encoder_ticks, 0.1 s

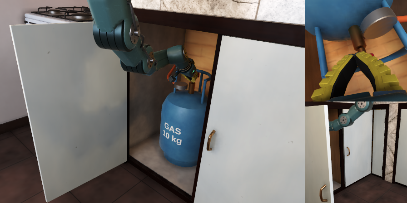R joints -22 25 15 45 -19 -39 34, 642 138 526, 75 8 -66, -1 99 10, 0. Torso joints 3. Base. Camera -316 -431 901, 69 59 -42, 67 -74 5
1803,2334,2217,2560,1832,1607,2429,0,3,0,0,2048

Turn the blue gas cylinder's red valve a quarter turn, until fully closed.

1778,2367,2195,2530,1803,1619,2471,0,2,0,0,2048
